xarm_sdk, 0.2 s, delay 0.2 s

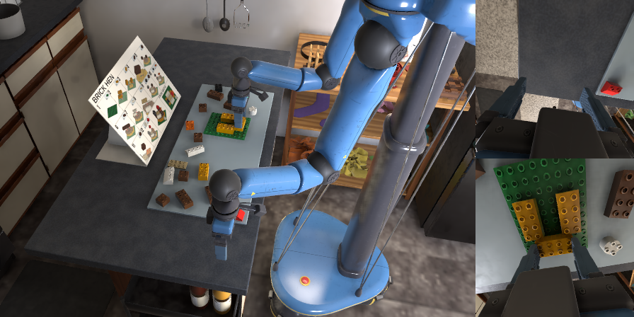R 440 -86 963, 0 0 -100, -3 -100 0, 56. L 379 469 998, 0 0 -100, 0 -100 0, 94. Base. Camera 251 1058 1910, 12 -70 -71, -98 -19 2
right.set_servo_cartesian([440.4, -86.3, 963.4, 180.0, 0.2, -1.6])
right.set_gripper_position(511)
left.set_servo_cartesian([379.4, 469.4, 998.3, 180.0, -0.1, 0.0])
left.set_gripper_position(850)
base.move(0.0, 0.0, 0.0)

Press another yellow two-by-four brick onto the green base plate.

right.set_servo_cartesian([441.2, -86.0, 951.8, 180.0, 0.2, -1.6])
right.set_gripper_position(425)
left.set_servo_cartesian([379.6, 469.4, 998.2, 180.0, -0.1, 0.0])
base.move(-0.1, 0.1, 0.0)
